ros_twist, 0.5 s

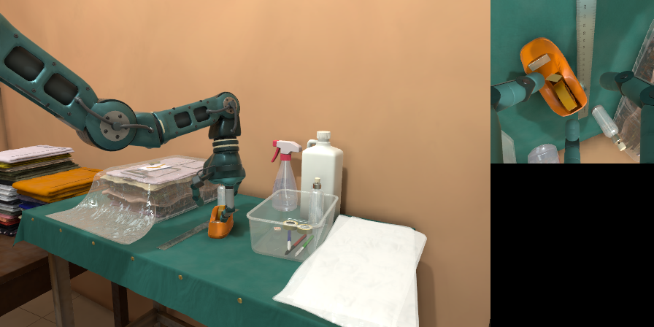R 599 -113 66, 22 36 -91, 48 77 42, 70, tips 0 -43 152, 37 22 153, -37 21 153. Camera -76 -643 351, 81 54 -21, 55 -83 0

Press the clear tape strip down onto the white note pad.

twist: {linear: {x: 0.014, y: 0.007, z: -0.003}, angular: {x: 0.00, y: 0.00, z: 0.00}}
gripper: {position: 0.073}
thumb: {thumb_x: 0.000, thumb_y: 0.000, thumb_z: 0.000}
index: {index_x: 0.000, index_y: 0.000, index_z: 0.000}
middle: {middle_x: 0.000, middle_y: 0.000, middle_z: 0.000}
